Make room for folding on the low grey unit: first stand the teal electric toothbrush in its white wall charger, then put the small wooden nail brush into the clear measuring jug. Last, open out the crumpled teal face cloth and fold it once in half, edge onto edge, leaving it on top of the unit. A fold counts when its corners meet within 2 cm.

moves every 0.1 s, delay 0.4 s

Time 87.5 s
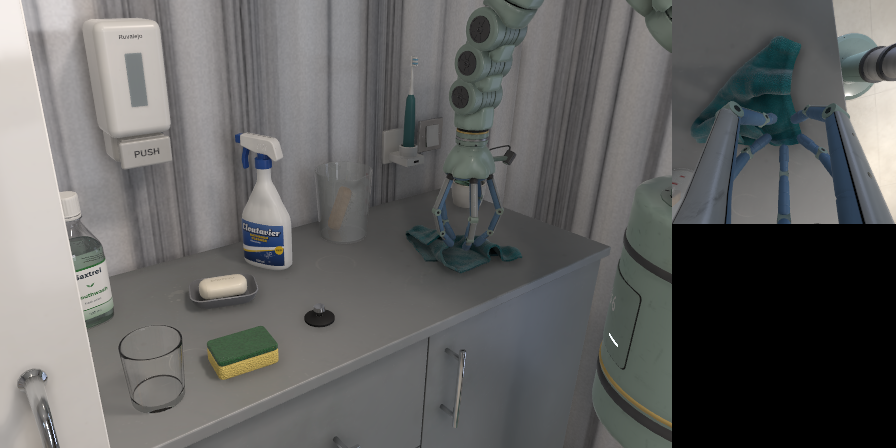C522 R565617510500600500443500418042t500473692i526492691m516522691r484522692l475492692e577491492

hold
R500501500
R500503500
R500505500
R500506500
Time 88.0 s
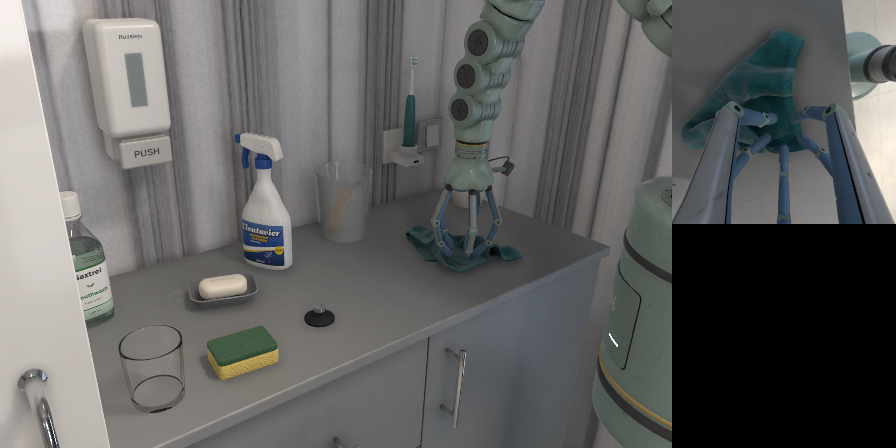C522 R565620510500600501443501418042t500473692i526492691m516522691r484522692l475492692e577494492

R500506500
R500506500
R500505500
R500505500
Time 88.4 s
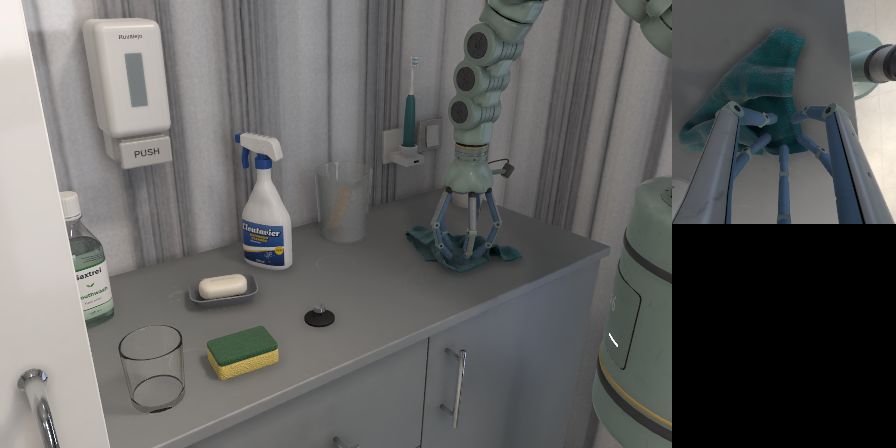C522 R565622510500600501443501418042t500473692i526492691m516522691r484522692l475492692e576495493

R500506500
R500506500
R500506500
R501506500
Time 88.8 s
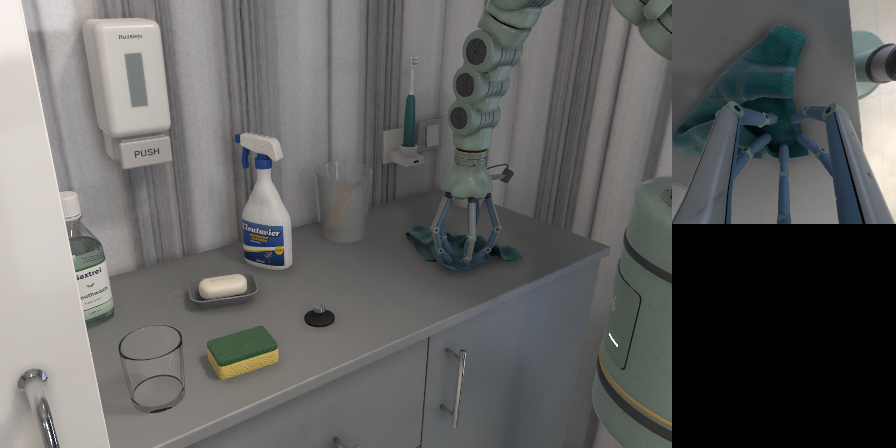C522 R565625510500600501443501418042t500473692i526492691m516522691r484522692l475492692e576497494

R501506500
R500500500t500500499
hold
Rl499500500
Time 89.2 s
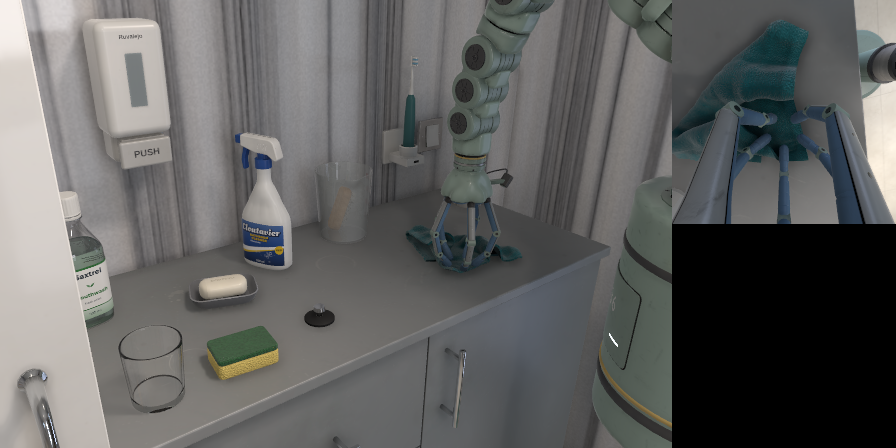C522 R565627510500600501443501418042t500473692i526492691m516522691r484522691l475492692e576499494

hold
hold
hold
R501500500500501500500
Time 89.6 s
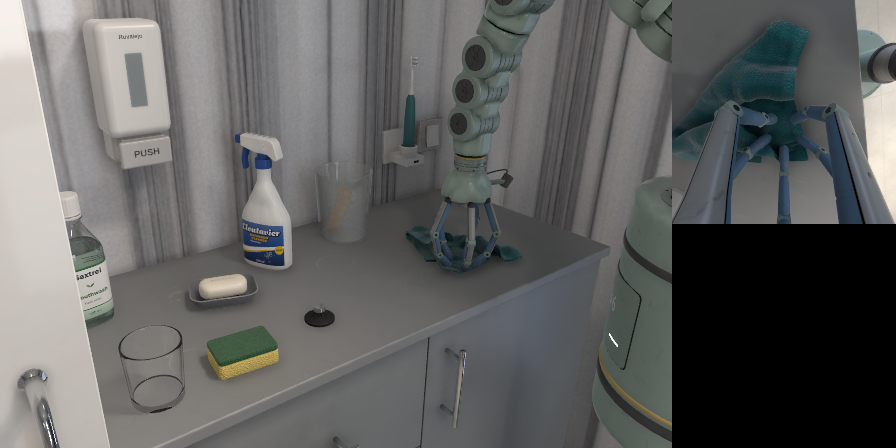C522 R565627510500600501443501418042t500473691i526492691m516522691r484522691l474492691e576499494

R503501501500507500500
R505501502500513500500
R506501502499517500500l499500500
R506501502499519500500
R506502503500519500500
R506502503500519500500
